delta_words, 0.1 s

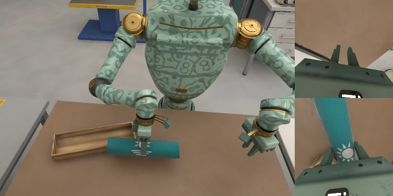R -8 726 449, -3 97 -25, -8 -25 -96, 62. L 368 660 395, -1 100 1, -25 -1 97, 24. Base. Camera 1627, 0 71 70, 100 0 0

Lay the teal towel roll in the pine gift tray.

R left 50 up 1 away 18 tipaway 4 ccw 3 close 10 L right 0 B500500500
